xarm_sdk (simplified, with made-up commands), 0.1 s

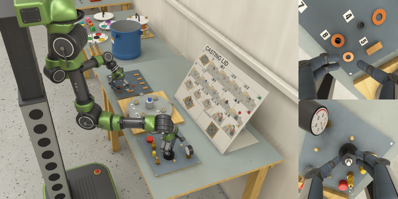R 468 -375 881, 0 0 -100, -82 -57 0, 34, tips 0 -26 145, 12 25 147, -12 25 147. L 394 261 851, 4 -3 -100, 76 -65 5, 35, tips 0 27 129, 12 -26 130, -12 -26 131. Base. Camera -10 -1317 1987, 29 74 -60, 93 -36 1
right.set_servo_cartesian([468.2, -375.2, 881.1, -179.8, -0.1, -55.5])
right.set_gripper_position(227)
right.move_thumb(0.0, -26.0, 145.2)
right.move_index(11.5, 24.6, 146.7)
right.move_middle(-11.5, 24.9, 146.8)
left.set_servo_cartesian([394.1, 260.9, 850.5, 176.9, -0.1, 49.4])
left.set_gripper_position(239)
left.move_thumb(0.0, 27.0, 129.4)
left.move_index(11.5, -25.5, 130.3)
left.move_middle(-11.5, -25.6, 130.5)
base.move(0.0, 0.0, 0.0)

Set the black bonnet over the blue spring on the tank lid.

right.set_servo_cartesian([468.0, -375.1, 881.2, -179.8, -0.1, -55.5])
right.set_gripper_position(183)
right.move_thumb(0.0, -22.6, 145.2)
right.move_index(11.5, 18.4, 146.8)
right.move_middle(-11.5, 24.8, 146.8)
left.set_servo_cartesian([394.2, 261.0, 850.5, 176.9, -0.1, 49.3])
left.set_gripper_position(240)
left.move_thumb(0.0, 27.1, 129.4)
left.move_index(11.5, -25.8, 130.1)
left.move_middle(-11.5, -26.1, 130.3)
base.move(0.2, -0.1, 0.0)
